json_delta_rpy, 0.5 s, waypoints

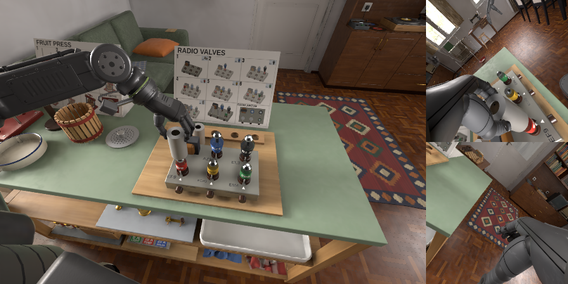R 348 -449 184, 0 0 -100, 100 0 0, 81, tips 13 -10 103, 18 89 104, 3 90 105, -11 90 102, -24 88 86. L 414 225 209, 0 0 -100, -26 96 0, 36, tips 12 -17 104, 18 -66 105, 3 -66 106, -10 -57 102, -23 -59 92. Base. Head 19 46. Camera 128 26 536, 66 23 -72, 33 -95 0

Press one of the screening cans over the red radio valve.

{"right": {"position": {"x": -0.3, "y": 0.0, "z": 0.0}, "rotation": {"roll": 0.0, "pitch": -0.1, "yaw": 0.0}}, "left": {"position": {"x": 0.5, "y": 2.2, "z": -24.8}, "rotation": {"roll": 0.2, "pitch": 0.0, "yaw": 0.0}, "grip": 0.27, "thumb": {"thumb_x": 5.0, "thumb_y": -40.9, "thumb_z": -19.5}, "index": {"index_x": -1.0, "index_y": 29.4, "index_z": -9.0}, "middle": {"middle_x": 0.8, "middle_y": 17.9, "middle_z": -5.2}, "ring": {"ring_x": 0.0, "ring_y": 0.3, "ring_z": 0.0}, "little": {"little_x": 0.1, "little_y": 0.1, "little_z": 0.0}}}
